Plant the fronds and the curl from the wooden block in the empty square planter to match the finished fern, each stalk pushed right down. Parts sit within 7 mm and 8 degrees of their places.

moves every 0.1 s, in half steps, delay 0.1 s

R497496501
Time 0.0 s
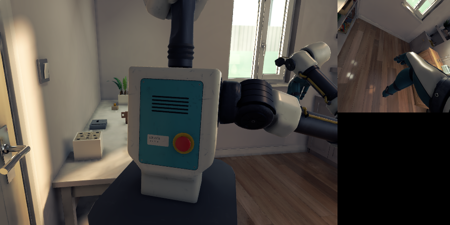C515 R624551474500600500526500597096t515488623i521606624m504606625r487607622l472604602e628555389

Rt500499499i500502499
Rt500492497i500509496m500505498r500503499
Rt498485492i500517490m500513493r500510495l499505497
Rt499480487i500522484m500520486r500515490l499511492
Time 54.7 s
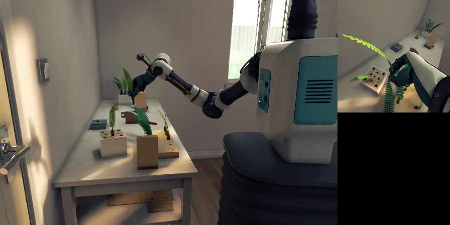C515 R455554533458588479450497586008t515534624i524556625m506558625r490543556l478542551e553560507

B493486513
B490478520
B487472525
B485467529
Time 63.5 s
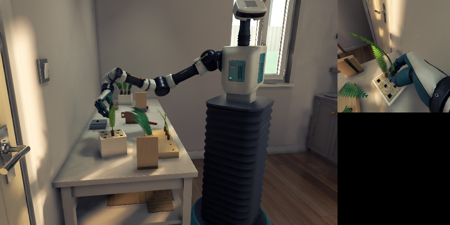C515 R428581530547581465442498418007t515535624i524556625m506557626r490543556l478542551e490553603

R518524516496484501500
R512510510497490501500
R507502504
hold
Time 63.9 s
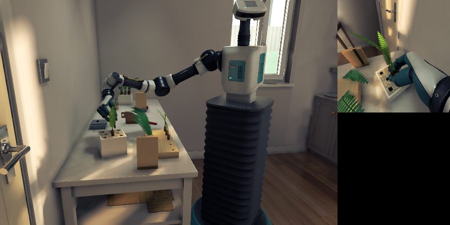C515 R430586533550580467451495413007t515535624i524556625m506557626r490543556l478542551e490553603

hold
R504496501
hold
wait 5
R513496493
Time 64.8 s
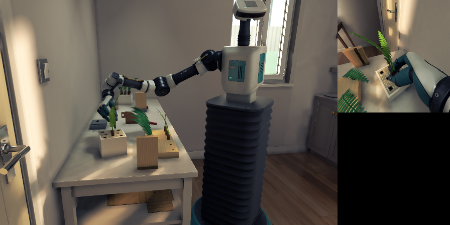C515 R430586533550580467451495413007t515535624i524556625m506557626r490543556l478542551e490553603

R521498488501498504500
R526502483502498507500
R526506483502496507500
R521508488501498504500
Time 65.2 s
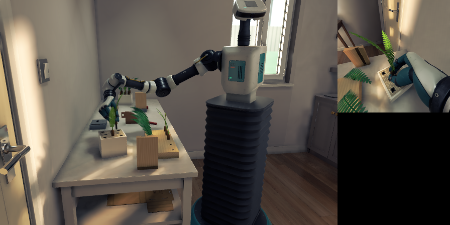C515 R434587530548582469453495412007t515535624i524556625m506557626r490543556l478542551e491556605

R513510493
R507512498
R504512499
R504510499
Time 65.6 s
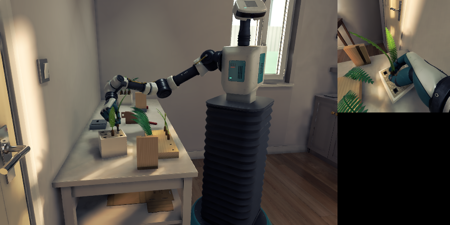C515 R435590529548582469453494412007t515535624i524556625m506557626r490543556l478542551e492557605

R504508499
R504506501
R502504501
R502502501
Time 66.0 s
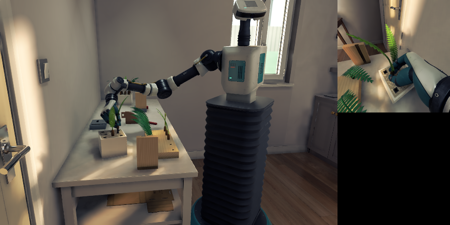C515 R435592529548582469453494412007t515535624i524556625m506558626r490543556l478542551e493558604

hold
hold
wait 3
R505494504
hold
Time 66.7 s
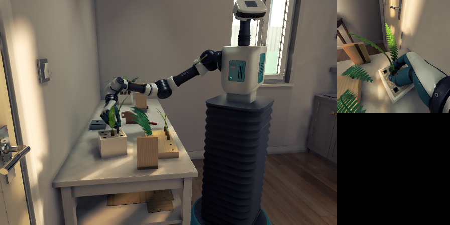C515 R435592529548582469453494412007t515535624i524556625m506558626r490543556l478542551e493558604

hold
Ri500495499m500491496
hold
hold
